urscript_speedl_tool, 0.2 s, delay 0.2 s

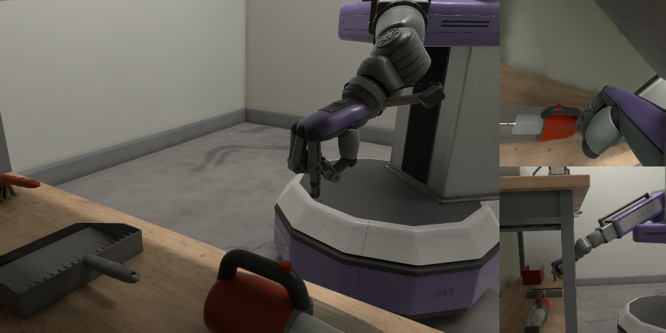R 93 216 513, -15 97 -17, -90 -21 -39, 0, tips 22 45 80, 18 50 119, 6 37 88, -9 31 78, -20 32 71. Camera 438, 0 33 94, 100 -1 0

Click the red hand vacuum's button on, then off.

speedl(in_tool([-0.002, -0.004, -0.002, 0.00, 0.00, 0.00]), a=5)
rq_move(255)
set_thumb([0.000, 0.000, 0.000])
set_index([0.000, 0.000, 0.000])
set_middle([0.000, 0.000, 0.000])
set_ring([0.000, 0.000, 0.000])
set_little([0.000, 0.000, 0.000])
